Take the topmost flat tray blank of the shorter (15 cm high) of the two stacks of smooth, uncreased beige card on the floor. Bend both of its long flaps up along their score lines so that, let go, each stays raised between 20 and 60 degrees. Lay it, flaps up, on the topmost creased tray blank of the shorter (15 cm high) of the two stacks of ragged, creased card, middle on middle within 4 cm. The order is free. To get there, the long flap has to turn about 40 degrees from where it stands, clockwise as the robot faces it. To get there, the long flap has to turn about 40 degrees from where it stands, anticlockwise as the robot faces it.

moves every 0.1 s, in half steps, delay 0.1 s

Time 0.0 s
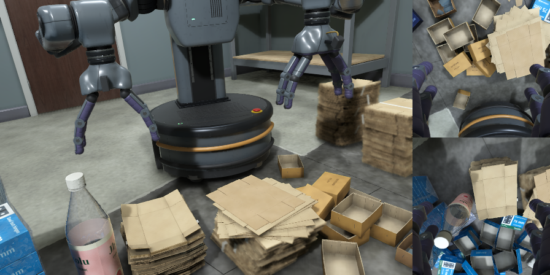C521 R444558422500600500597500524152t522413676i522587676m478587676r478413676e385499510 L569550448500600500403500476151t522588676i522412676m478412676r478588676e621493540

hold
Rt500498499i500503499m500503499r500497499
Rt500490494i500510495m500510495r500490495
Rt500481487i500520489m500520489r500480489
Rt500477483i500524485m500524485r500476485
Rt500481486i500520487m500520487r500480487
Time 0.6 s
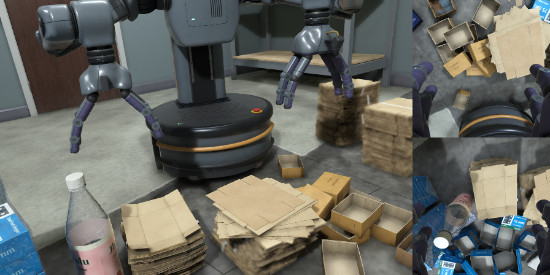C521 R444558422500600500597500524152t522394664i522605667m478605667r478395667e385499510 L569550448500600500403500476151t522588676i522412676m478412676r478588676e621493540

Rt500490492
Rt500498497i500505496m500505496r500495496
hold
Rt500504503i500499500m500499500r500501500 Lt500499500i500501500m500501500r500499500
R510500495497498500500t500506506i500494503m500494503r500506503 L494508503499496501500t500491500i500509500m500509500r500491500
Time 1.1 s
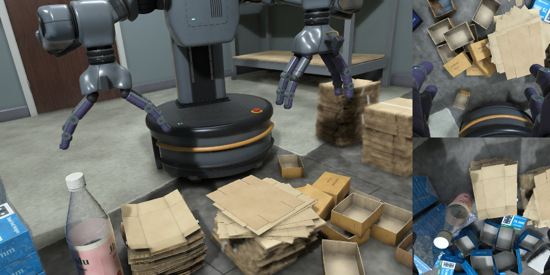C521 R444558422500600500597500524152t522386656i522616659m478616659r478384659e385499510 L569550448500600500403500476151t522588676i522412676m478412676r478588676e621493540

R522500488497496500500t500505505i500494503m500494503r500506503 L487520505496490504500t500497501i500504502m500504502r500496502
R539500479494492500500t500499499i500499500m500499500r500501500 L478534509495482506500t500493502i500511503m500511503r500489503
R552498469489488500500t500503501i500494503m500494503r500506503 L469548513492476509500t500498499i500503499m500503499r500497499
R561502466486486501500t500500499i500499500m500499500r500501500 L465556514491472510500t500498499i500501498m500501498r500499498
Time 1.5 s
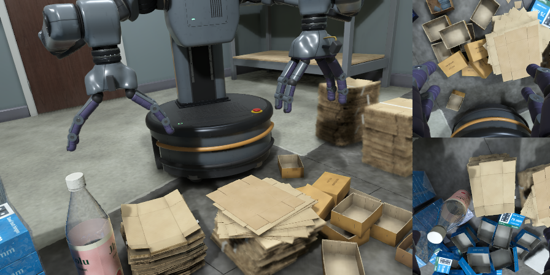C521 R450558418500600496596501529152t522389660i522611661m478611661r478389661e390500506 L565556449497600497406496466140t522581677i522421678m478421678r478579678e622497543

R564506463486486501500t500505503i500494504m500494504r500506504 L464558516489472512500t500499499i500499498m500499498r500501498
R561518466489486500500t500508505i500488507m500488507r500512507 L461558516489472512500i500502500m500502500r500498500
R557528468489486500500t500500501i500497502m500497502r500503502 L464558516489472512500t500493501i500512502m500512502r500488502
R551538471489488500500i500504497m500504497r500496497 L462556514489472512500t500498500i500504501m500504501r500496501
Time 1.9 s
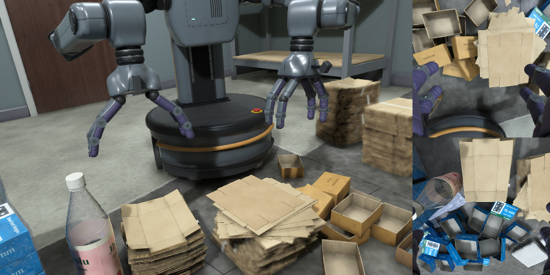C521 R464561410500599488592504539152t522396664i522602666m478602666r478398666e399503501 L557569452490599487416485447136t522578676i522423676m478423676r478577676e623504549

R548546474489490500500 L461556516488472510500t500500499i500497499m500497499r500503499
R544552475490490499500 L461558516488472510500
R541556476490490499500 L463558517489472512500i500496499m500496499r500504499
R539558479490492499500 L464558516491472510500t500501500
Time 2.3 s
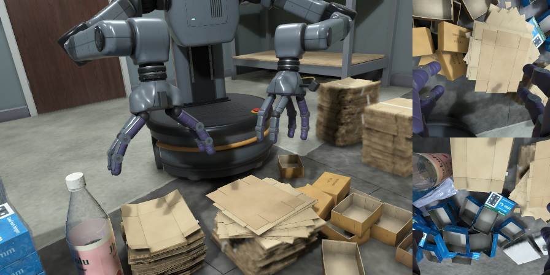C521 R474571403501598481588508546152t522392662i522608662m478608662r478392662e407507498 L548582455486596476432473432134t522577676i522423676m478423676r478577676e623510555

R535560480492492500500 L462558514491470510500
R533562482492492500500 L461556516489472512500
R535562480493492499500 L461556516489472512500
R535562480493492499500 L461556516488472510500
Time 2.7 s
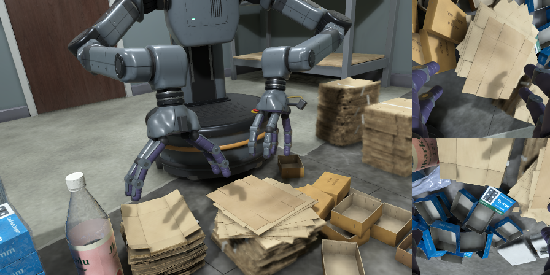C521 R482585399502597475585511551152t522392662i522608662m478608662r478392662e415511497 L540594458484593466451463421136t522578676i522423676m478423676r478577676e621518559

R533562482492492500500 L461558516488472510500
R528554485492494500500 L468550514492474509500
R522540488493496499500 L475536510493480507500
R512522492 L485520505494490503500
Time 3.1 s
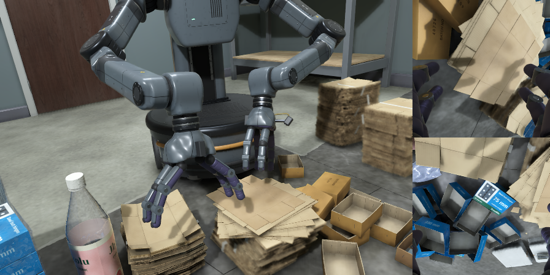C521 R489597394504596471582513555152t522392662i522608662m478608662r478392662e423514496 L532606461485589456471454416136t522578676i522423676m478423676r478577676e616525562

R506508497 L494508503
L500500500500500500500
hold
hold
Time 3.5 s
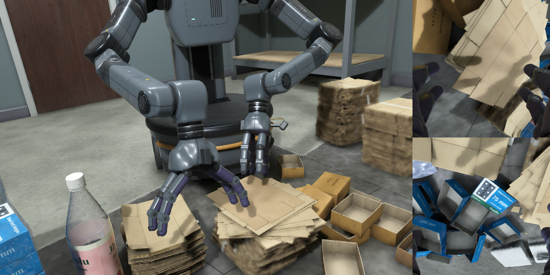C521 R490599394504595470582514555152t522392662i522608662m478608662r478392662e424515496 L530608462486588454474452416136t522578676i522423676m478423676r478577676e616526562

R499510501 L500512497
R499524501 L498528493
R500542503 L497548492
R501552501 L497562489
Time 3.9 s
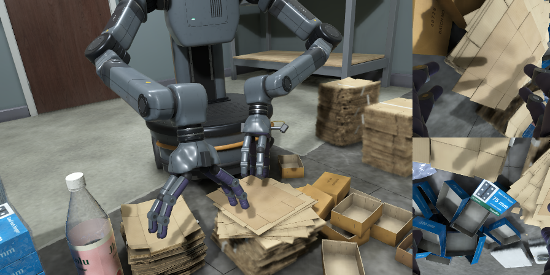C521 R490603394504595470582514555152t522392662i522608662m478608662r478392662e425516496 L530612460486588455474452416136t522578676i522423676m478423676r478577676e613528562

R501548501 L497558492
R500532500 L498540496
R500518500 L499522499
R499512499 L500516500
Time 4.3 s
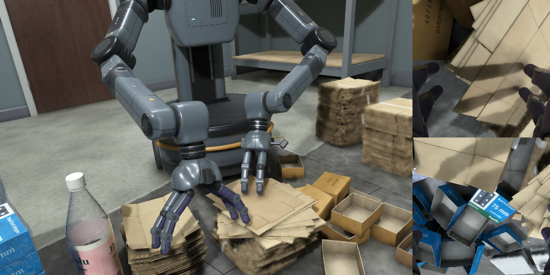C521 R491612394504595470582514555152t522392662i522608662m478608662r478392662e429518497 L530623459486588455474452416136t522578676i522423676m478423676r478577676e610531561

R500508500 L501510501
hold
Lt500498501
hold
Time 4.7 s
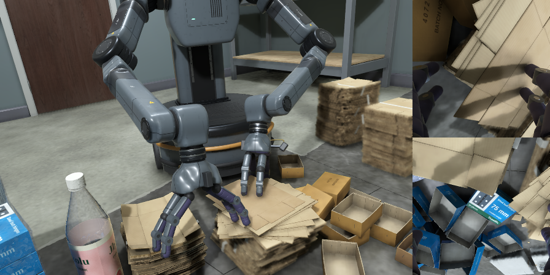C521 R490613394505595470582513555152t522392662i522608662m478608662r478392662e429518497 L530624459485587453474451417137t522579675i522423676m478423676r478579676e610531561

Ri500501500 Lr500498501
L502504504t500497501
R500502500 L503504508r500497501
L506504514
L507504520t500496501
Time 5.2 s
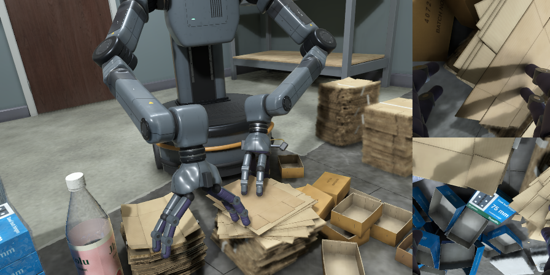C521 R490613394505595470582513555152t522392662i522610662m478608662r478392662e429518497 L530624460485587453474451417138t522579676i522423676m478423676r478579676e610531562

L508504527t500495501r500495501
L511504532
Ri500498501 L511504535
L510506536t500495501
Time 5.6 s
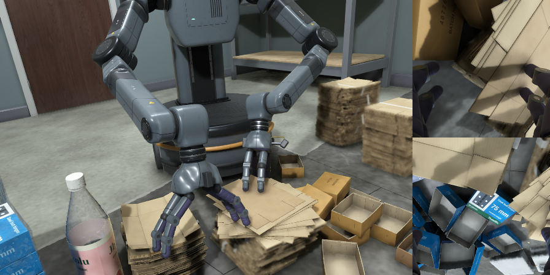C521 R490613394505595470582513555152t522392662i522610662m478608662r478392662e429518497 L532624466485587453474451417136t522578676i522423676m478423676r478578676e614530566

L510498528r500495501
Ri500497501 L506482517
L498480490t500496500r500496500
Ri500497501 L487486458t500500499r500501500
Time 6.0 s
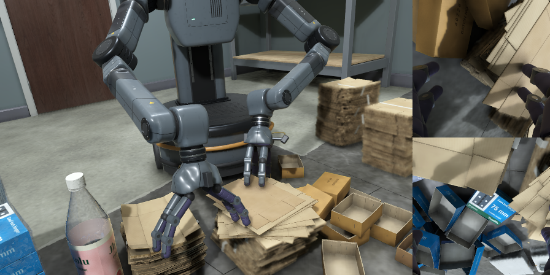C521 R491613394505595470582513555152t522392662i522608662m478608662r478392662e429518497 L533621469486588454474452416132t522574677i522423676m478423676r478574677e616529568

Ri500498501 L484498450t500503500r500503500
L488508462t500504500
L495516479
L498518493
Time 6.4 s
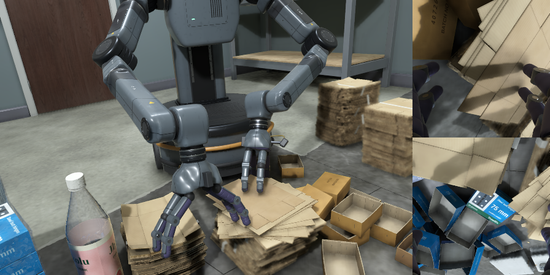C521 R491613394505595471582513555152t522392662i522608662m478608662r478392662e429518497 L530623460486588455474453416135t522577676i522423676m478423676r478577676e610530562

L502514510
L507510525
Ri500499501 L510508534t500498500r500498500
L513506536
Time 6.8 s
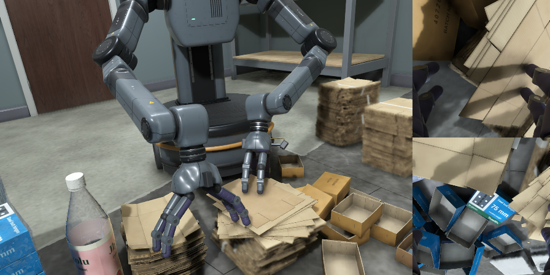C521 R490613394505595470582513555152t522392662i522608662m478608662r478392662e429518497 L531624464486587454474452417138t522580676i522423676m478423676r478580676e612531565

L510506528t500496500
Lt500496501r500496501
R500502500
Ri500497502 L502504504t500495501r500495501
Lt500495501r500494501
R500496500 L502496504
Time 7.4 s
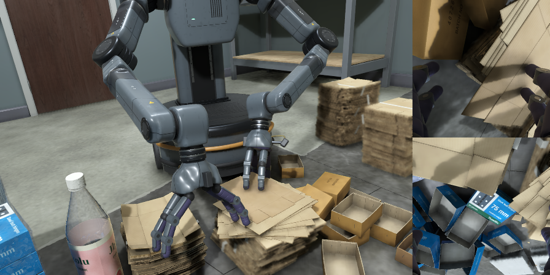C521 R490613394505595470582513555152t522392662i522610662m478608662r478392662e429518497 L532624467486587454474451417137t522579675i522423676m478423676r478579675e614530567

R500486500i500496502 L502484504t500495501
R506484503 L498480493t500496501r500496501e504490487
R517490511i500500499 L493486475t500500501r500500501
R516504512i500502499 L492498471t500503500r500502500
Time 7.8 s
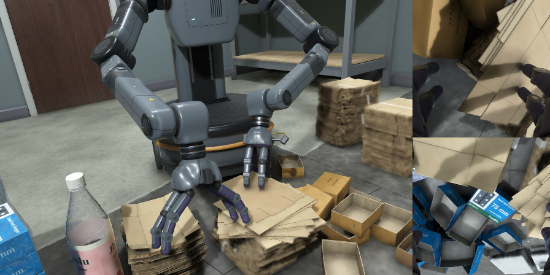C521 R491610395504595470582514555152t522392662i522606664m478608662r478392662e428518497 L532621466486588454474452416132t522574676i522423676m478423676r478574676e614529565

R509512505 L492510479r500503500
R501512501 L495514487
R500510500 L498516496
R500508500 L503514503
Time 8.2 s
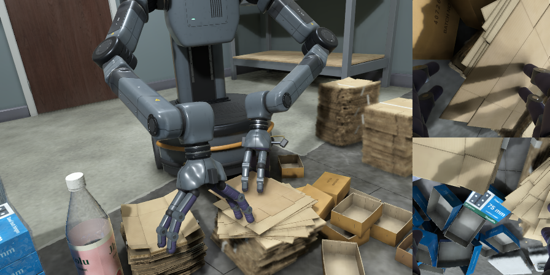C521 R493612396504595470582514555152t522392662i522608662m478608662r478392662e429518497 L530623462486588455474452416135t522577676i522423676m478423676r478577676e611530563

L505508510
L506506517
L507506522r500497500
L508506527t500497500
